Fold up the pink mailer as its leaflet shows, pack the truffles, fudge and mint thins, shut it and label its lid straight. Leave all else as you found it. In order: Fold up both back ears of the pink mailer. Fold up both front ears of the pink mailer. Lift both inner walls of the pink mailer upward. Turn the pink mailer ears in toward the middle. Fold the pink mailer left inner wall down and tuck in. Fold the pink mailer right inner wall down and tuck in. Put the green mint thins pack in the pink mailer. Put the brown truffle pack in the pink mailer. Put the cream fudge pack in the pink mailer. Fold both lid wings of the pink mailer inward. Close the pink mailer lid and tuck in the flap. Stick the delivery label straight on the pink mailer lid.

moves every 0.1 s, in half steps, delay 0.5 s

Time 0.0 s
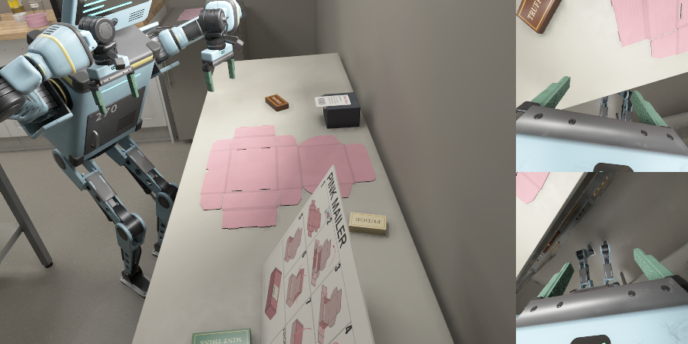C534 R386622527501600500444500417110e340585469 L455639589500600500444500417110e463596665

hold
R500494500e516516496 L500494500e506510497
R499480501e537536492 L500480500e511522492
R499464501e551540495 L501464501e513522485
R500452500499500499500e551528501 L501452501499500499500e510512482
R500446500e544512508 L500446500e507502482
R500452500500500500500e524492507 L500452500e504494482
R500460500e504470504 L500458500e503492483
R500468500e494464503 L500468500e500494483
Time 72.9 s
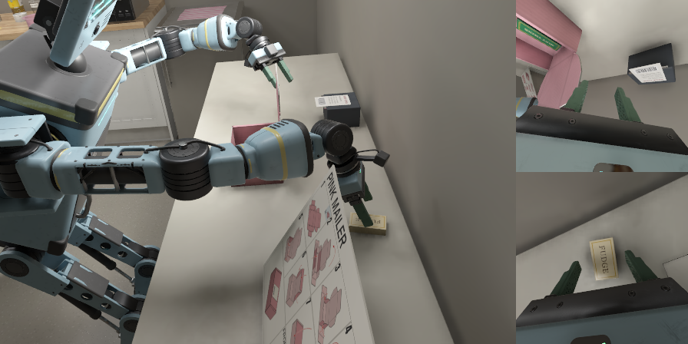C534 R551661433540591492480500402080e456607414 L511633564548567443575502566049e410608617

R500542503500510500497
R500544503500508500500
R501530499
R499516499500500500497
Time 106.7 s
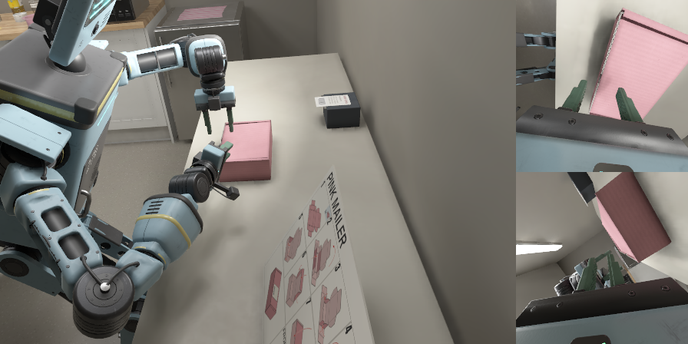C534 R467641485533514593464593499021e422637362 L458647521500600494600500502054e434609593

hold
hold
L542506535495504480476
L585512568489508460500
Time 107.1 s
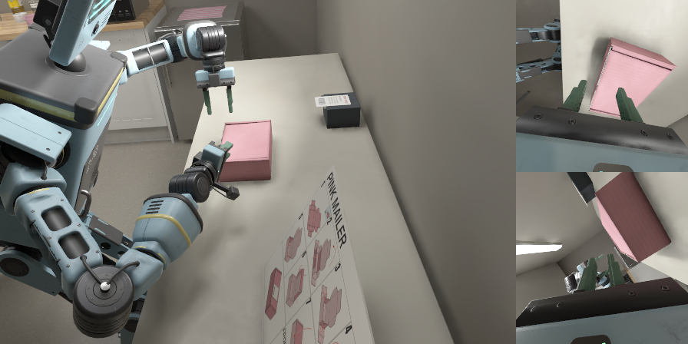C534 R467642485533514593464593499021e422637362 L458639536501597475600500503054e419609610

L598514581485510453500e433512543
L599512579487510452500e434512539
L599508579487508452500e444512529
L599508579485508450500
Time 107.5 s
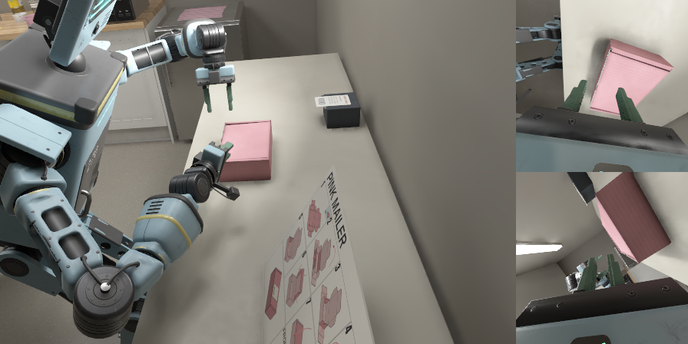C534 R468642484533514593464593499021e422637362 L459639537502596473600498501054e416609612

L598508581487508449500
L598506581487508449500
L598504581485510450500
L598506578487510452500
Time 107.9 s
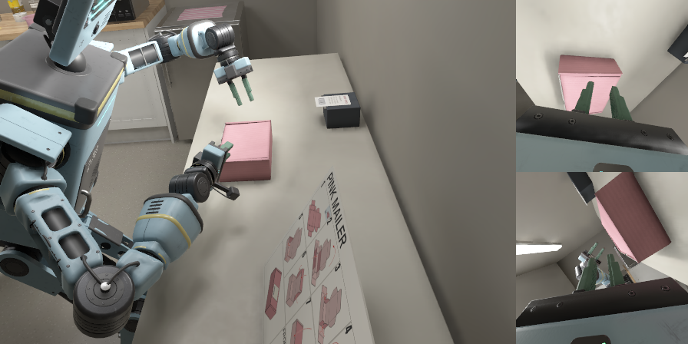C534 R467642485533514593464593499021e422637362 L480642554532587463593464497030e404612620

L598510566488508453500
L597516545489504460500
L590526504493502476500e566542450
L577532470497500489500
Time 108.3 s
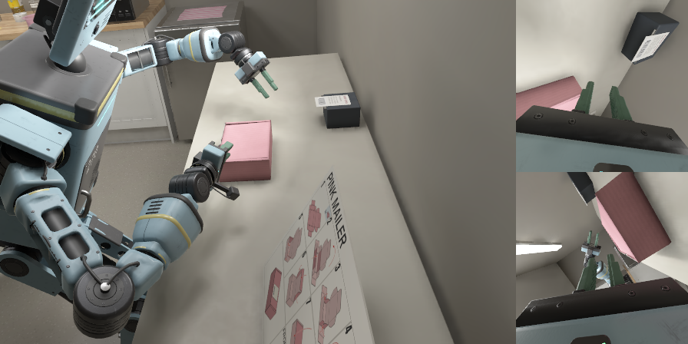C534 R467642485533514593464593499021e422637362 L501643572558566452573432496030e396616623

L547520471499500496500
L516508487
L501500499
hold
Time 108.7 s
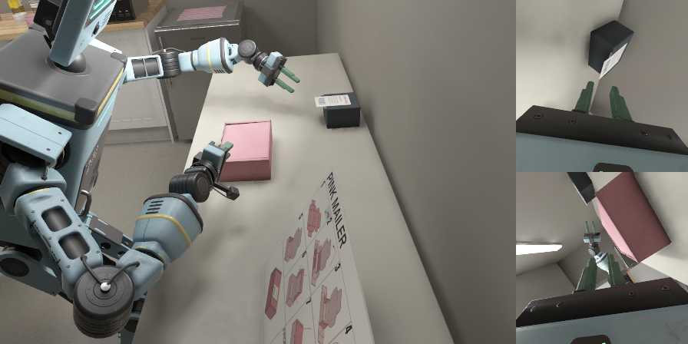C534 R468642485533514593464593499021e422637362 L521646584572542444550413499030e403627617

hold
hold
L517508492
L533516482
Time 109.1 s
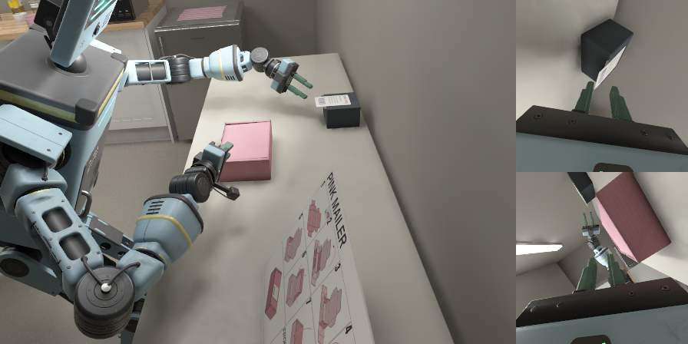C534 R468642485533514593464593499021e423638362 L529650580572539443547412499030e412630610

L539520476
L536520479
L520508489
L506496497500500500490
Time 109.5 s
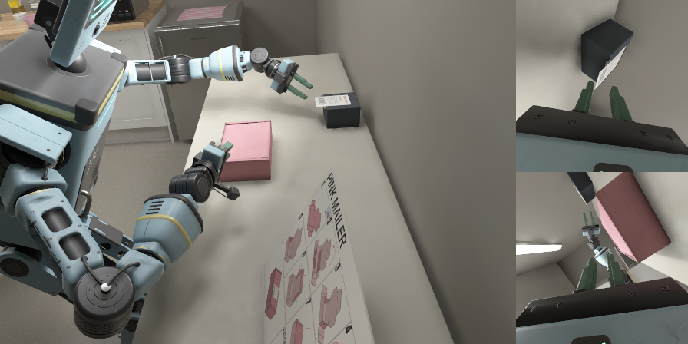C534 R468642485533514593464593499021e423638362 L530650580573539443547412499030e412631610

L499494501
L497494500500500500480
L497492500
L497492500
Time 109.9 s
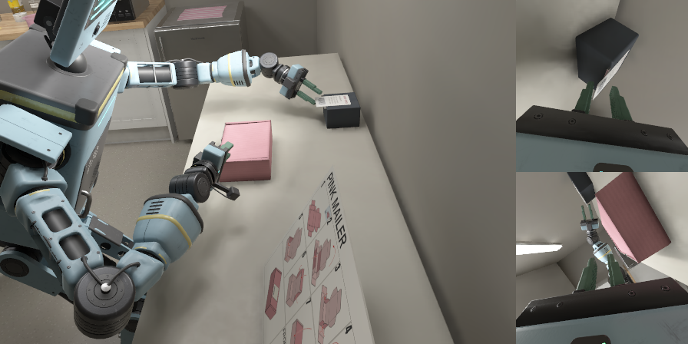C534 R468642485533514593464593499021e423638362 L538654575572539443547412499030e420632602

hold
hold
L500500500500500500490
hold
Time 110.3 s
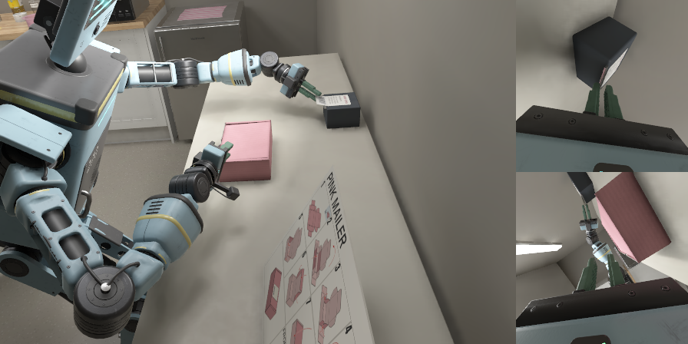C534 R468642485533514593464593499021e423638362 L537653575572539443547412499010e421632602

hold
hold
L500496500
L503478500
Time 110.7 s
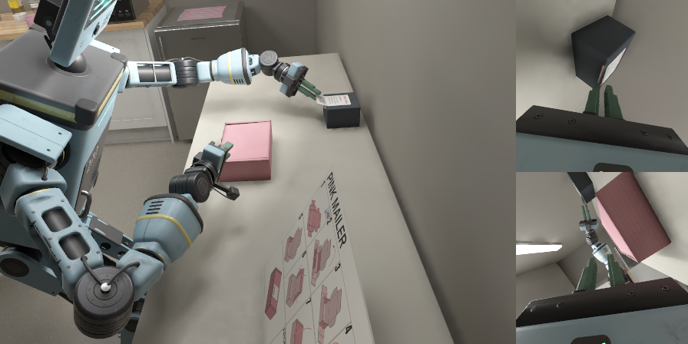C534 R468642485533514593464593499021e423638362 L537652575572539443547412499003e420631603

L508456500
L517448500
L521448499
L523442497
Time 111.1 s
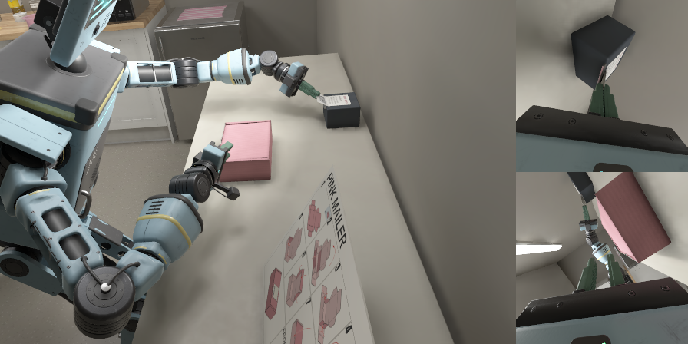C534 R468642485533514593464593499021e423637362 L537652575572539443547412499000e420631603

L518438499
L511460500
L503486500
Le500492503
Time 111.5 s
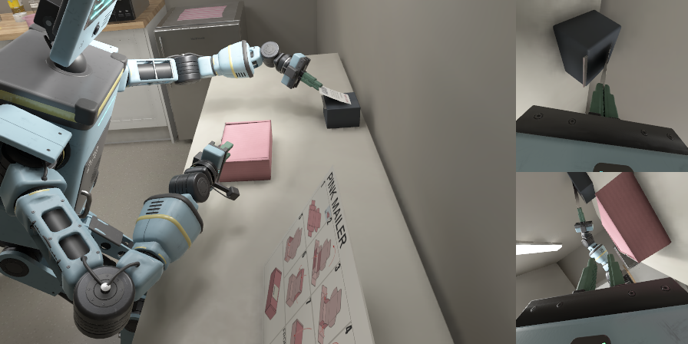C534 R467642485533514593464593499021e423637362 L540643575572539443547412499000e422628602

hold
hold
hold
hold
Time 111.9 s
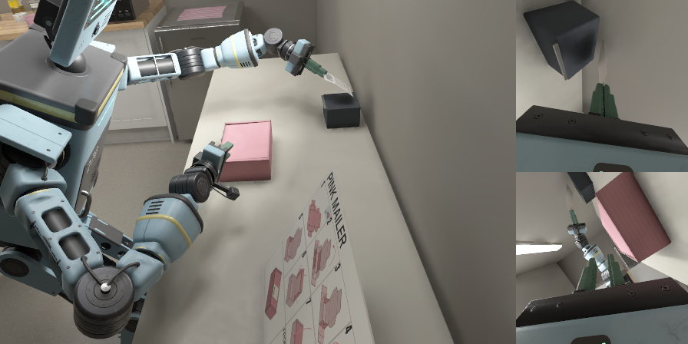C534 R467642485533514593464593499021e423638362 L543633575572539443547412499000e427621599

B498500505
B492500519
B485501536
B480502549
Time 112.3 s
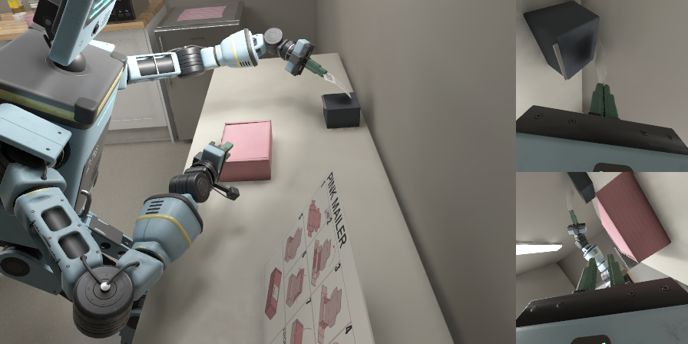C534 R468642485533514593464593499021e422637362 L543633575572539443547412499000e427620600

B479502551
L499500501 B483502542
B490501525
hold
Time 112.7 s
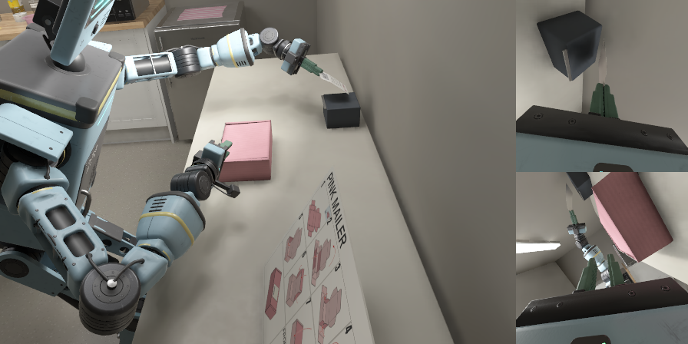C534 R466642489529514595464593497021e424637364 L538633582574539446547412501000e423620601

hold
hold
hold
hold
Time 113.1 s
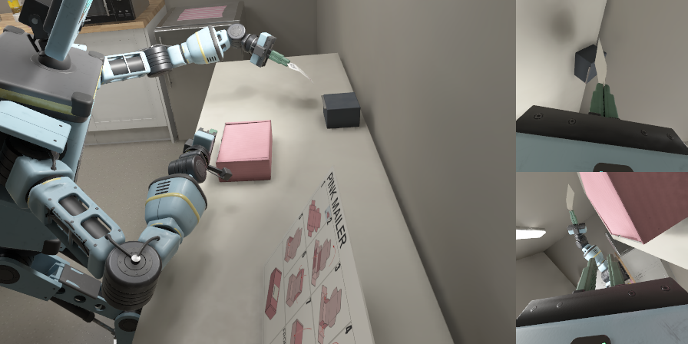C534 R454641505516514598465593492021e432637375 L513632607581539457546412508000e396620610

hold
hold
R511500495496506510480 L481502460500502500500
R521500490493512518500 L460502419500506500500
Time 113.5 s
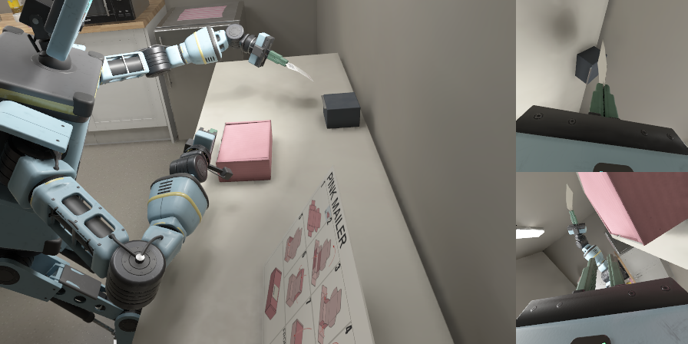C534 R455642505515514598465593492021e432637376 L513633607581539457547412508000e394620611

R523500489490514521500 L450504400500506500500
R526500489487516524500 L451504395500506500500
R527500488488516525500 L449506390500508500500e463496522
R527500488488516525500 L446504390500508500500
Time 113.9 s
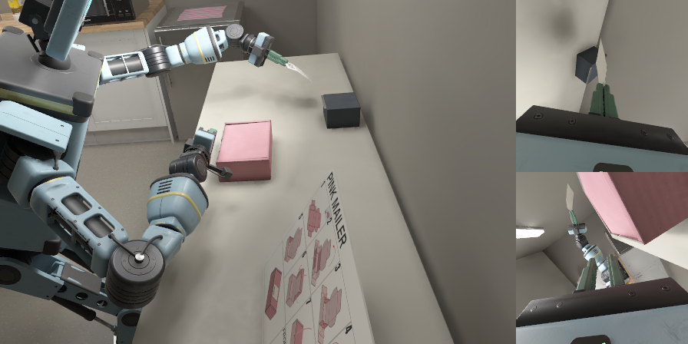C534 R455642505516515598464593492021e432637376 L512633606581539457546412508000e394620611

R528502486487516524500 L446502390500508500500
R527502488487516524500 L446504390500508500500
R526500486488516525500 L448504392499508501500
R526500486490516524500 L448504392499508501500
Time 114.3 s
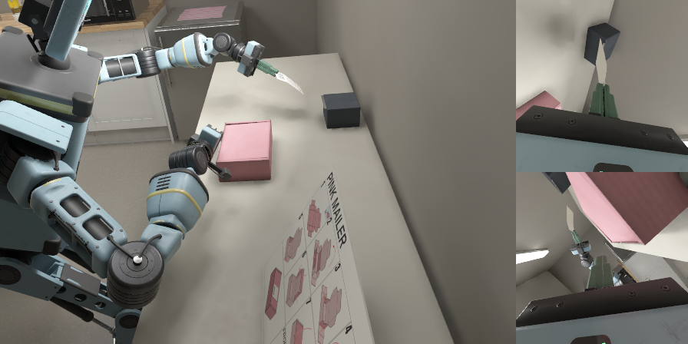C534 R460642502523526594448585490000e432638377 L502634584579539454547412506000e383624617

R526500486488516522500 L448504392500508500500
R526502486487516524500 L448504392500508500500
R524500488488516525500 L448502392500508500500
R524500488488516525500e520476512 L448504392500508500500e533528471
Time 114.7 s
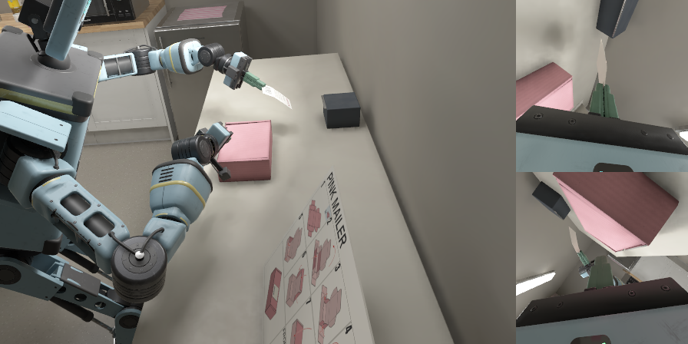C534 R466642499528539587432572490000e434636378 L490634560577539449547412503000e379622620

R523500486487514524500 L455510407500506500500e530528471
R524500485487516524500 L464518432499504501500
R524500488488516525500 L474528461
R524500488488516525500 L479536487500502500500
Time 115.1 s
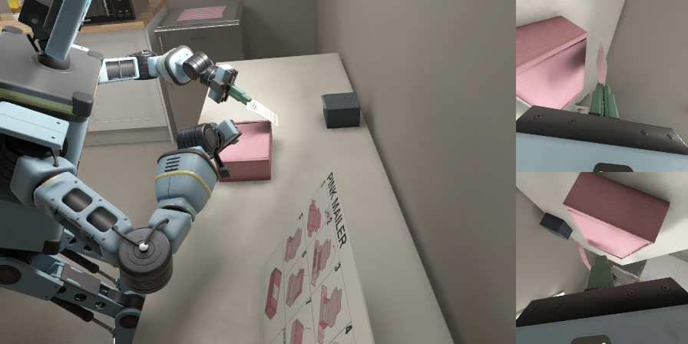C534 R472642496530552580418557493000e437633381 L479635536574539444547412500000e381626618

R523500486487516524500 L480542500
R523500486488516522500 L480542503
R523502486488516522500 L484542501
R523500486487514524500 L489544500e482518501
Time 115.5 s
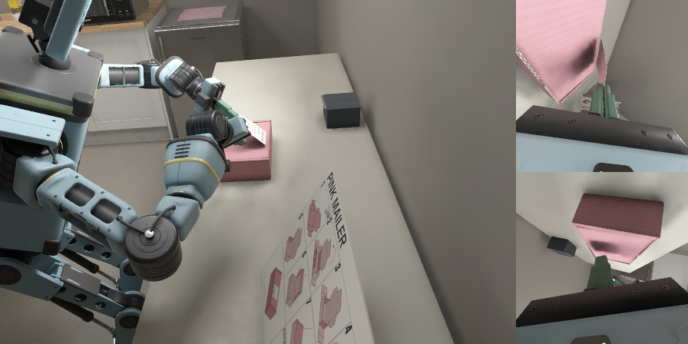C534 R477642493529565571409541500000e441629384 L470638517571539441547412499000e387633611

R514500492491510517500 L493532501
hold
L499502501
R500498500500500500500
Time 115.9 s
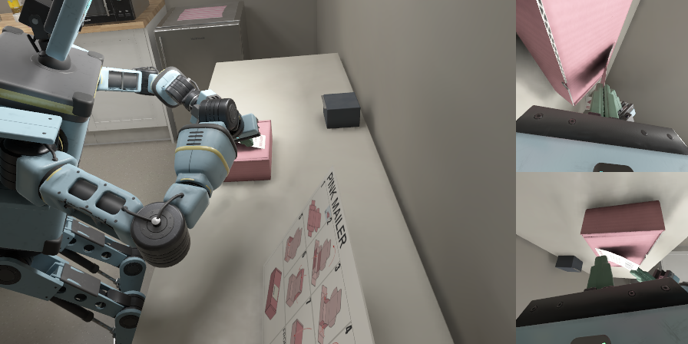C534 R483642490524575561403524509000e445625388 L466647517571539441547412498000e383639611

hold
R500500500
hold
hold
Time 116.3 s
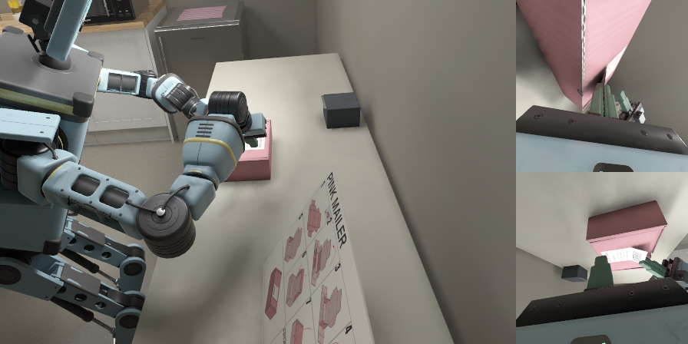C534 R485642489520581556402515514000e447623391 L464652517571539441547412498000e380642611

R500502500
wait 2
R502512537
R502524574
R502530591 L500500503
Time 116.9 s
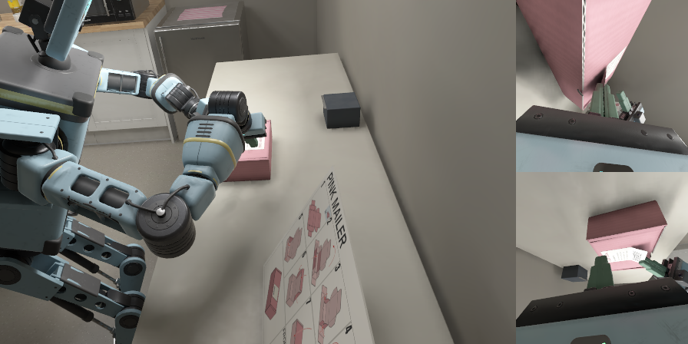C534 R485642489520581556402514514000e447623391 L464652517571539441547412498000e380642611

R500528586
R500528575
R501528561
R501530538
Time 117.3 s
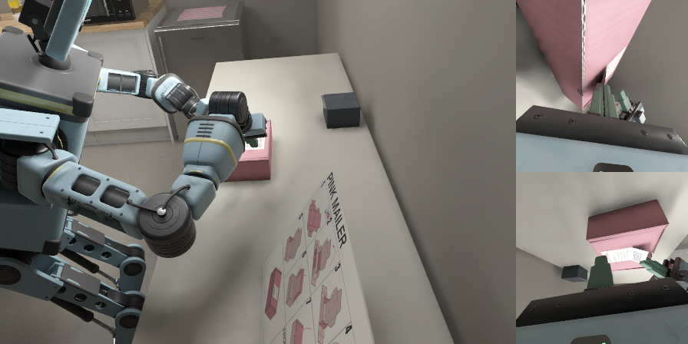C534 R486643491520580556402515514000e448623394 L464652517571539441547412498000e380642611

R501532516
R500520503
R499518499
hold
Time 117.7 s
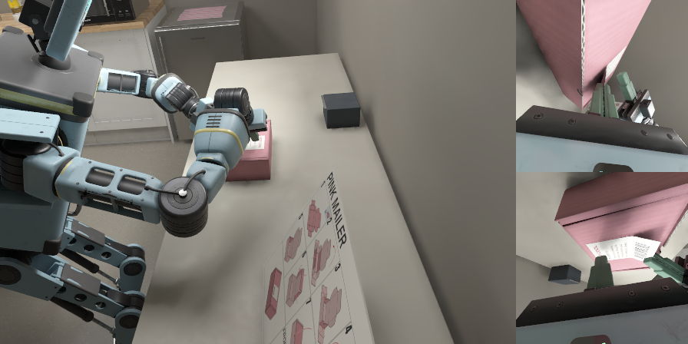C534 R486650510520581556402514514000e452627410 L464652517571539441547412498000e380642611

L501498499500500500512
L500498500
hold
L500498503
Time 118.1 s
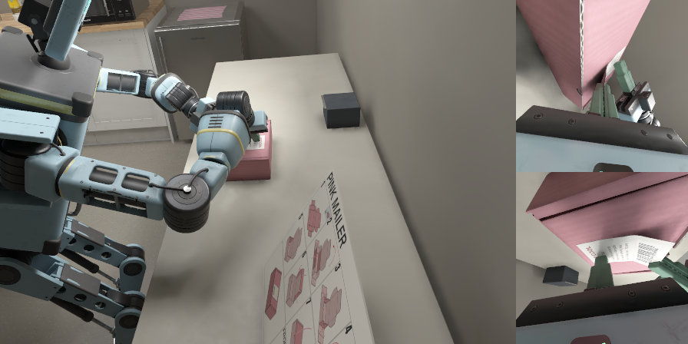C534 R486653515520580557402515514000e452629414 L464652517571539441547412498000e380642611

L497498506
L486492517
L471486525
L466482531
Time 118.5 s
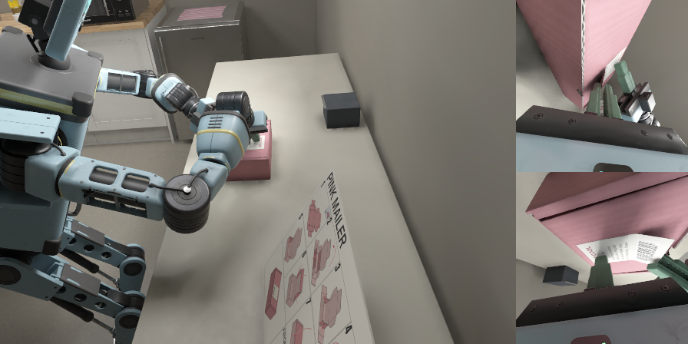C534 R486653515520580557402515514000e452629414 L464652517571539441547412498012e380642611

R497514500 L468480534500500500538
R492500500 L480476545
R482486501497500503500 L491472559e458442540
R463484502 L496468568
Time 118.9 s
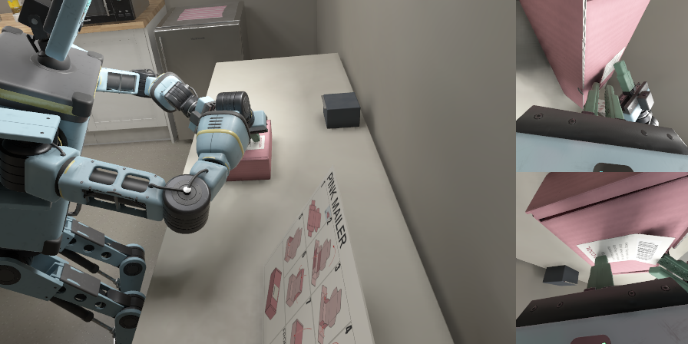C534 R486653515520580557402515514000e452629414 L463651519571539441547412498012e379641613

R450496504 L496468568
R465518501 L495470566
R486528500 L496472562
R497520500 L498482538
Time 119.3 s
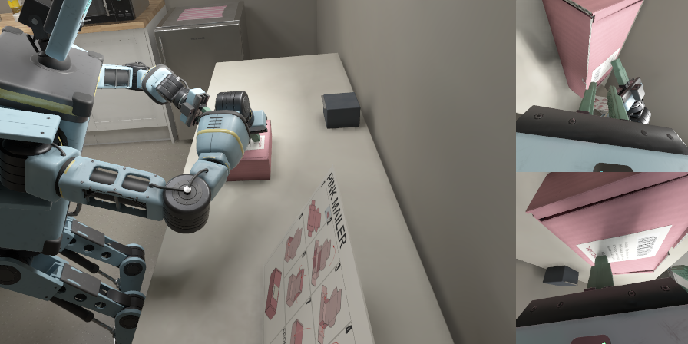C534 R485653515520580556402515514000e452629414 L456646527571539442547412498029e370635619

R497512500
R490498498
R479484501 L503502500
R460482502
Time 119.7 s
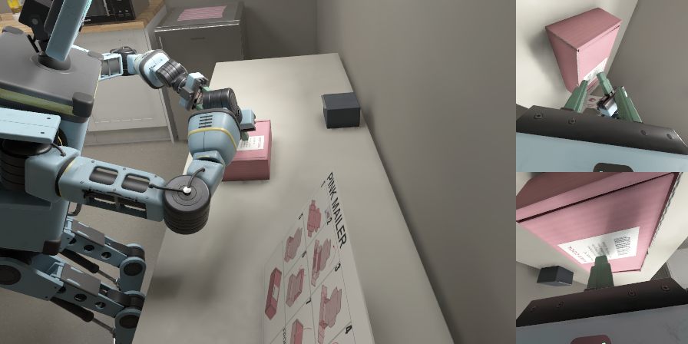C534 R477653516520581556402514514000e452629413 L455639542571539442547412498050e359622627

R449496502
R465520501
R487530501
R497522500e497504497
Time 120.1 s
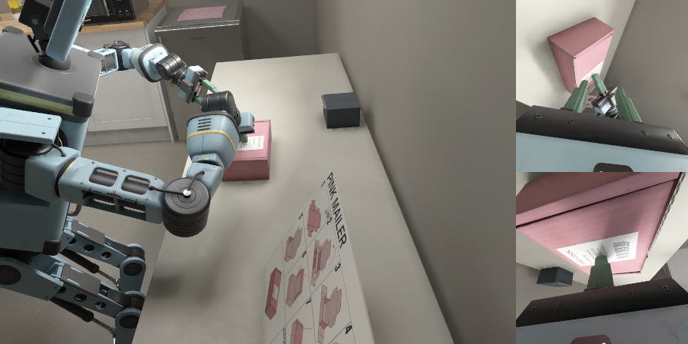C534 R476654516520580556402515514000e452630413 L455637547571539442547412498050e356618628

hold
hold
hold
hold
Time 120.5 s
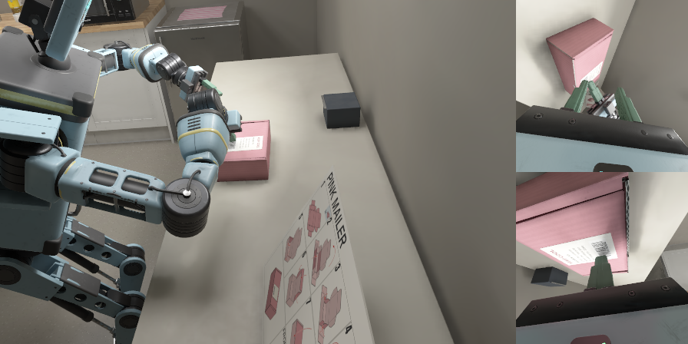C534 R468653516520581556402515514000e451631413 L455637547571539442547412498050e356618628

hold
hold
L503502500500502500500
hold
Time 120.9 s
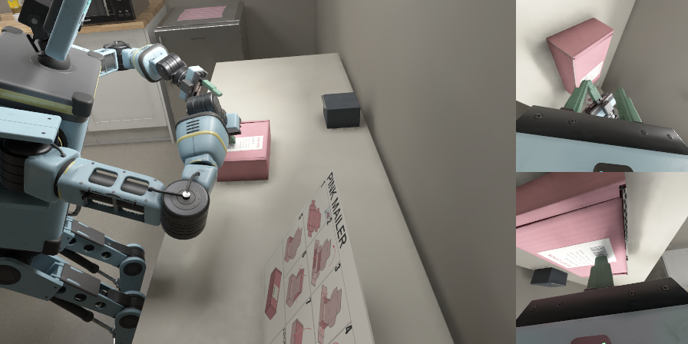C534 R467654516520580557402515514000e451631412 L455637547571539442547412498050e356618628

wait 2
R499492499
R500468492497500503540
R500452466500500500540
R499456436500500500540
